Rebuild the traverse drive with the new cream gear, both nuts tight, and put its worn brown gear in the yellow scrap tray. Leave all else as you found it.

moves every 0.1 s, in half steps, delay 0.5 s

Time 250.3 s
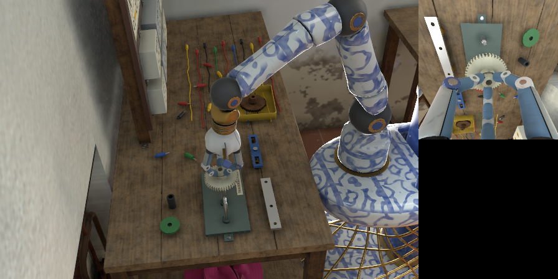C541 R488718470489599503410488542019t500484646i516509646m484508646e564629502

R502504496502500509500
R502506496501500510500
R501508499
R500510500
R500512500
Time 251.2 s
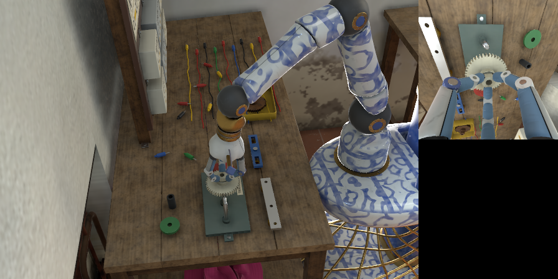C541 R489722469485599504411484542019t500484646i516509646m484508646e565629502

hold
R500522500
R500544500
R500556500
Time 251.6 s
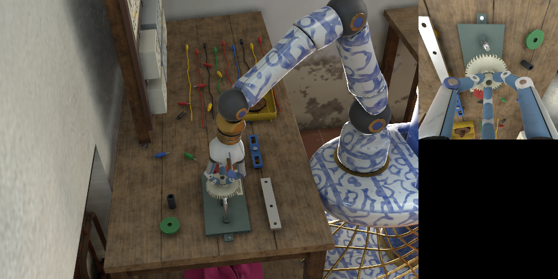C541 R489724469485599504411484542019t500484646i516509646m484508646e564629502

R500556500501500501500i487494494m513495494
R501548499
R501532499t500506497i490495495m510496495
R500516500t500502499i497498499m504498499
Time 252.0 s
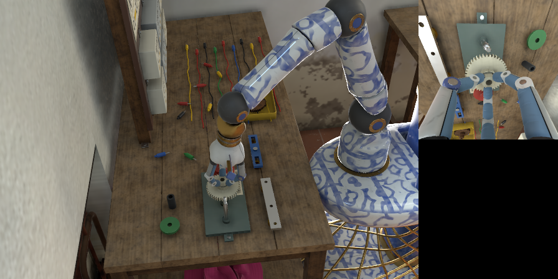C541 R489727469485599504411484542019t500484646i516509646m484508646e563629501

R500506500t500499500i501500500m499500500
Rt500499500
Rt500498500i502501500m499501500
R500498500t500498500m498501500
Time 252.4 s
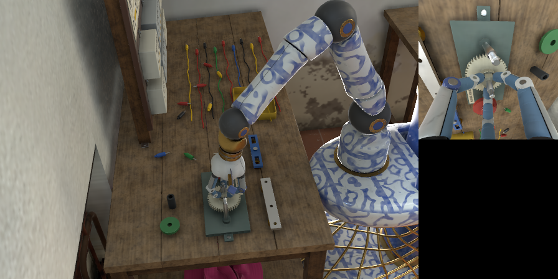C541 R489738469484599505411484542019t500484646i516509646m484509646e558631500

Rt500498500i502501500
hold
Rt500497500i501501500
Ri501501500m500501500
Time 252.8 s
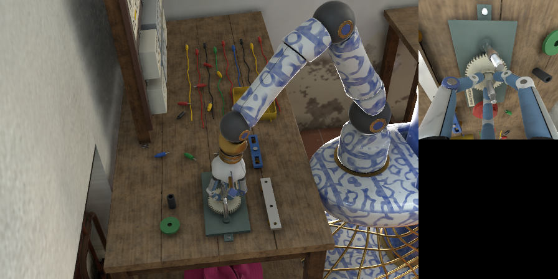C541 R489740469484599504411484542024t500481646i518510646m482510646e557632499

Rm499501500
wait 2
R500476500
R500452500t500496500i503502500m497502500
R500428500t500490500i508505500m492505500
R496420498500496497500t500486500i512507500m488507500
R479428492502482496500t500487500i512507500m488507500
R458446481503468494500m492505500
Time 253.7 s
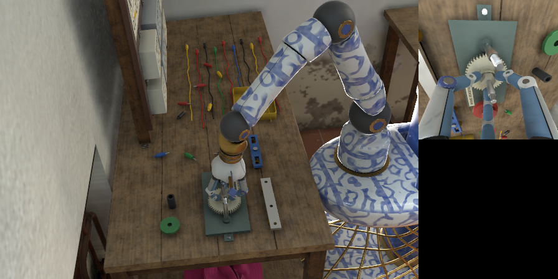C541 R489740469484599504411484542030t500477646i520511646m480511646e557632499

R439478472505454490500
R429506467506444489500
R422526465503440489500e403554491
R422536465502440490500
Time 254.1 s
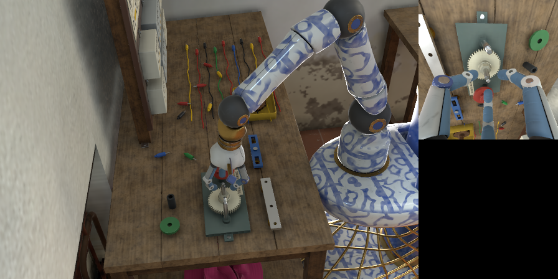C541 R488726469484599504410484541046t500468646i527515646m473515646e563629501

R424548467500442492500
R425556466500442492500
R429566467499444493500
R436574469497448494500
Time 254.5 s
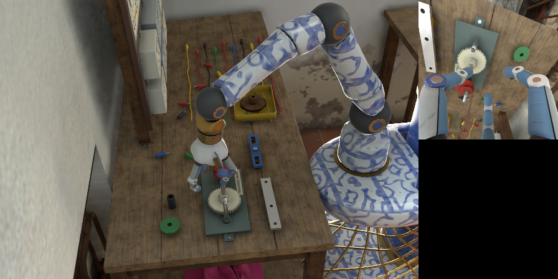C541 R477720463490599503401489511064t500460646i534520646m465520646e552634499

R456564478499464496500
R476548489500482500500
R493526495
hold
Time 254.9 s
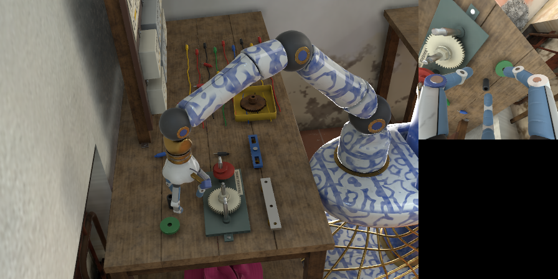C541 R461729456497600501405497468064t500460646i535520646m465520646e532650496

R500500500
hold
R500502500
R500512500
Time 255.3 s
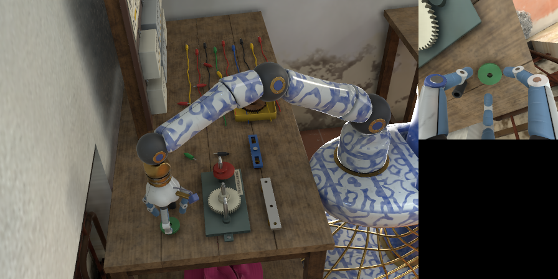C541 R451742452501600500418501443064t500460646i535520646m465520646e520665492

R500520500
R500522500
R500520500
R500512500
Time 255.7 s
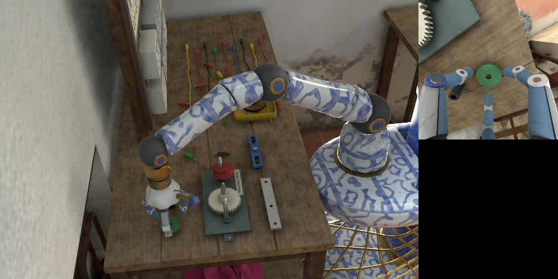C541 R451743451500600500418500443064t500460646i535520646m465520646e520665492

hold
hold
Rt500505500i495498500m505497500
Rt500510500i491495500m509495500
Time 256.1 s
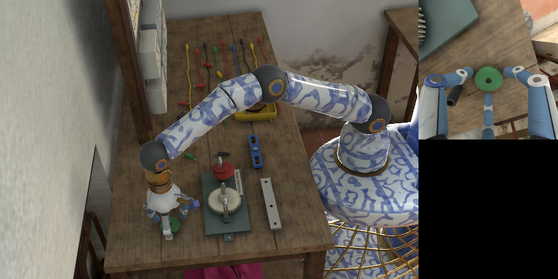C541 R451748451500600500418500443064t500460646i535520646m465520646e520666492

Rt500503500i496498499m504498499
Ri499500500m501500500
Rt500502500i497498500m502499500
Rt500507499i491495498m508495498
Rt500511497i486492496m514492496
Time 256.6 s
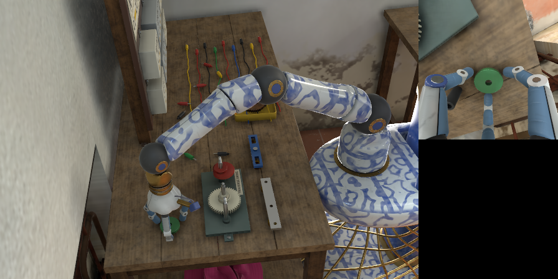C541 R451749451500600500418500443059t500463646i533519646m467519646e519667492

Rt500511497i486492495m514492495
hold
hold
R500476500
R506452500
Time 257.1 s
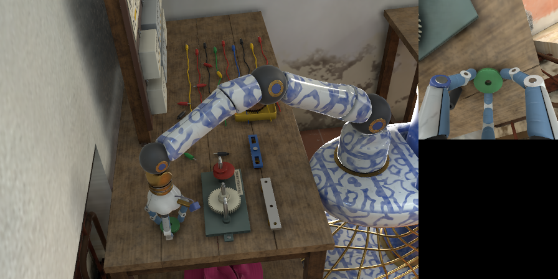C541 R451749451500600500418500443050t500467646i528517646m472516646e519667492

R524430502
R544418503
R563420507
R578430508
R587440510e567428531
R594446508
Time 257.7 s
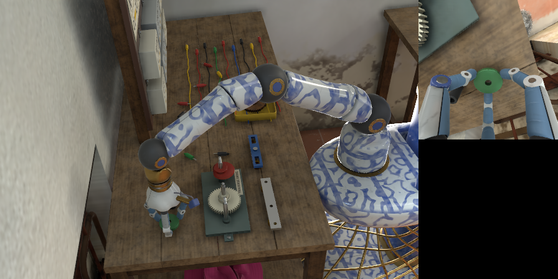C541 R451744451500600500418500443048t500468646i528516646m472516646e520665492

R594456508
R593468507
R572490505
R545508505
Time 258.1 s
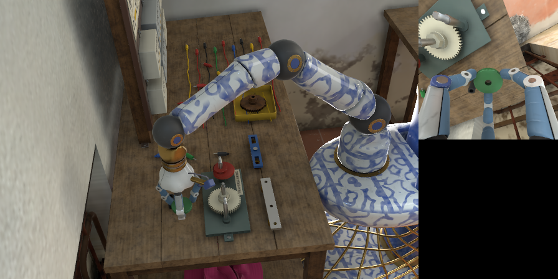C541 R463728452499600500418499443048t500468646i528516646m472516646e531650496

R521512502
hold
hold
hold
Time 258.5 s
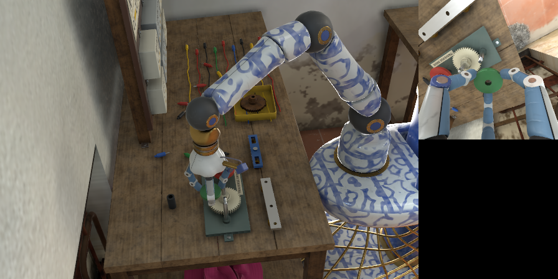C541 R483719454499600500418499443048t500468646i528516646m472516646e548636501

R500500500
R500504497
R500506497
R500508500i487492495m514494495
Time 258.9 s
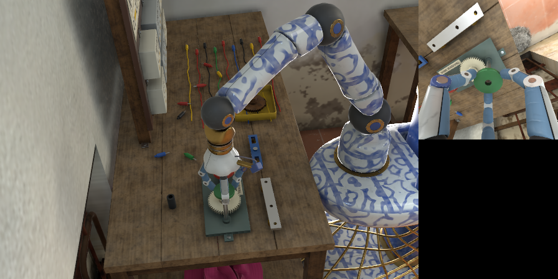C541 R490720455500600500418500443048t500468646i528516646m472516646e552634502

R500510500
R500510500
R500510500
R501510501
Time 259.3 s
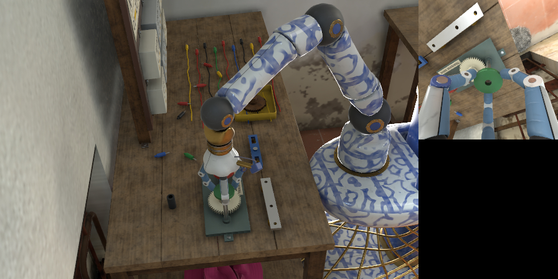C541 R489720454500600500418500443048t500468646i528516646m472516646e552634502

R500510500
R500510500
R500512500
R501510501
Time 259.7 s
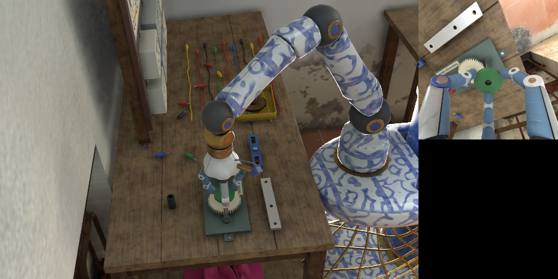C541 R489723454500600500418500443048t500468646i528516646m473516646e551635502

R500510500
R499510501
R500508500i486493495m513493496
hold
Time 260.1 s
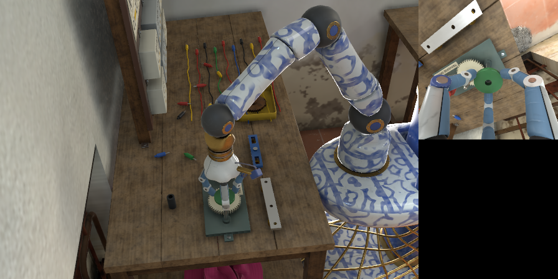C541 R489725454500600500418500443048t500468646i528516646m473516646e550635501

hold
R500520500
R500542500
R500556500
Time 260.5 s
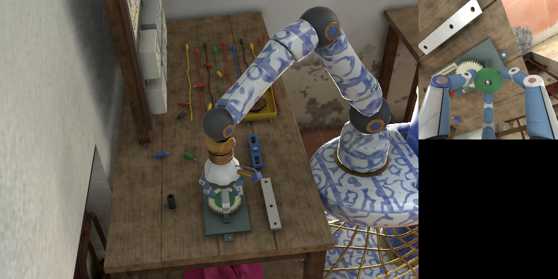C541 R489728454500600500418500443048t500468646i528516646m473516646e549636501

R500556500
R500546500
R500532500t500508498i490494497m510494497
R500516500t500503499i497498499m503498499
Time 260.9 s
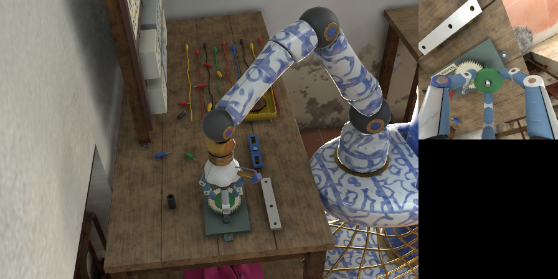C541 R490730454500600500418500443048t500468646i528516646m472516646e549636501

Rt500499500i501500500m500501500
Rt500499500i501501500m499501500
Rt500498500i501501500m499501500
Rt500498500i502501500m498501500
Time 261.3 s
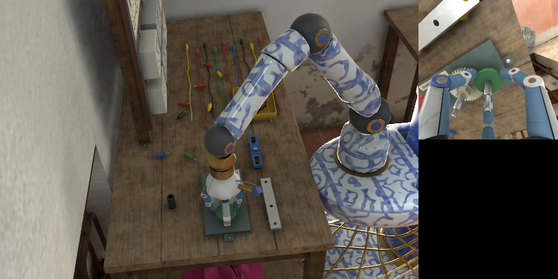C541 R489741454500600500418500443048t500468646i528516646m472516646e544639500

Rt500498500i502501500m498501500
Rm498501500
Rt500499500
Rt500499500
hold
Ri501500500
